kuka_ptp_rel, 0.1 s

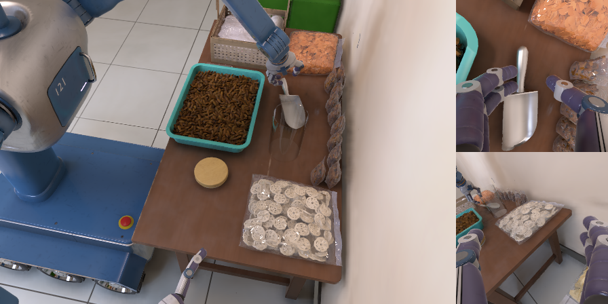R joints 124 54 92 63 -58 -46, 585 -320 576, 59 77 -23, 73 -63 -26, 126, tips 0 -75 146, 12 74 147, -12 74 147. L joints 119 12 79 119 34 61, 652 419 502, 22 45 -86, 88 30 38, 37, tips 0 28 145, 12 -26 147, -12 -26 147. Torso joints 349. Camera 645 -551 1344, -12 59 -80, 98 20 0

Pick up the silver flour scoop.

L: PTP_REL {A1 -0.67, A2 -0.10, A3 -0.53, A4 -0.16, A5 0.15, A6 0.29}
L: GRIP(36.9)
